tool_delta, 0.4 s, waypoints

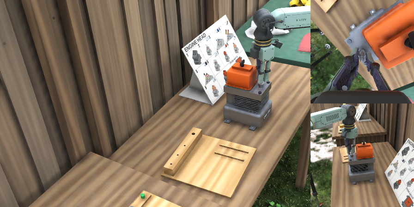R 338 872 1419, 0 100 0, -36 0 93, 17. Base. Camera 1088, -6 56 83, 99 11 0

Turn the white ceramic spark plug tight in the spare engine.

R501500500500500442500 B500500500
